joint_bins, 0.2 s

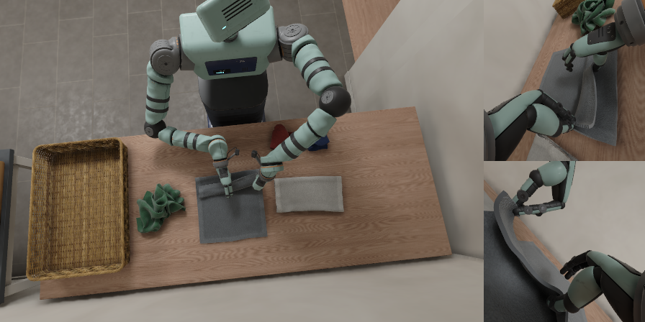R joints 44 32 -54 110 6 -84 96, 554 -63 49, 54 5 -84, 84 7 54, 42, tips 13 12 104, 18 67 105, 3 67 105. L joints 118 42 -121 95 106 -37 50, 533 68 86, -21 14 -97, -80 54 25, 0, tips 13 -36 104, 21 -41 105, 4 -37 104. Torso joints 213. Base. Camera 659 -4 1186, -20 1 -98, 10 99 -1

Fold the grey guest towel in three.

128 127 128 129 131 125 126 123 128 126 128 128 129 128 128 128 128 128 128 128 128 128 128 128 0 128 128 128 128 128 128 128 128 128 128 128 128 128
